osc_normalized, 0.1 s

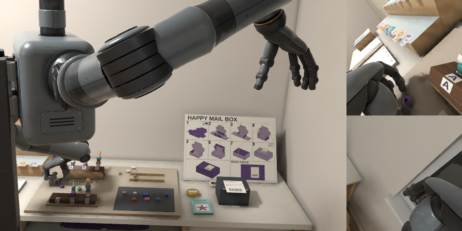R 498 -346 607, 0 0 -100, 100 0 0, 96, tips 17 -13 122, 29 106 123, 6 107 125, -18 107 121. L 111 511 23, 2 0 -100, 86 -51 2, 14, tips 17 -26 108, 26 -68 109, 6 -44 75, -13 -40 67. Base. Camera -92 -1062 782, 40 87 -28, 91 -40 5

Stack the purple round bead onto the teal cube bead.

[0.000, 0.000, 0.000, 0.000, 0.000, 0.000, -1.00, 0.000, 0.000, 0.000, 0.000, 0.000, 0.000, 0.000, 0.000, 0.000, 0.000, 0.000, 0.000, -0.001, -0.002, -0.021, 0.000, 0.000, 0.000, 0.87, 0.000, 0.000, 0.000, 0.000, 0.000, 0.000, 0.000, 0.000, 0.000, 0.000, 0.000, 0.000, 0.000, 0.000, 0.000]
